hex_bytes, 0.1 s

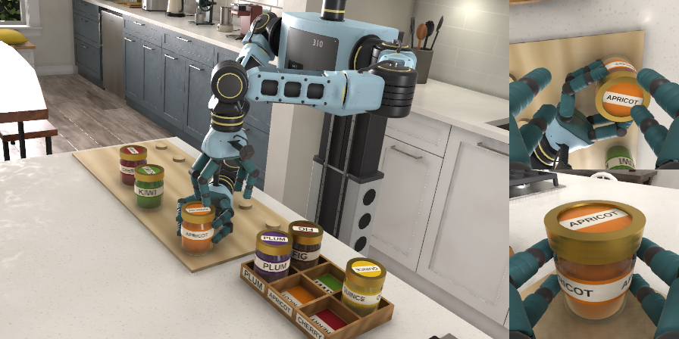R -68 523 933, -23 16 -96, -97 0 24, 59, tips 19 -37 131, 19 38 131, -19 38 131, -19 -37 131. L -24 432 917, 1 100 1, -86 1 -50, 71, tips 19 43 131, 19 -43 131, -19 -43 131, -19 43 131. Base. Camera 576, 3 38 92, 100 -9 0

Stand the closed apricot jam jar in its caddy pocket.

8008008008008008009AC8008008008008008008008008008008008007B582F8678067FA7555E6800800800800800800800800800800800800800800800
